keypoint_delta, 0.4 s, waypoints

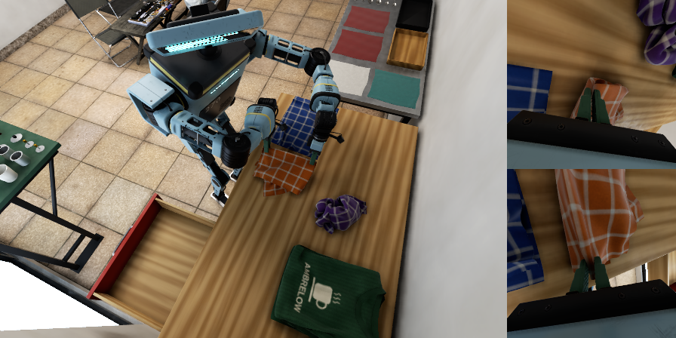R 13 986 687, -1 91 -41, -35 -38 -86, 12. L 215 983 609, -15 92 -36, -35 -38 -85, 4. Base. Camera 1852, -5 86 51, 100 5 0

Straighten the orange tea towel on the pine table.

R515531525494495488498498499 L515531524498498497495496489 B500500500
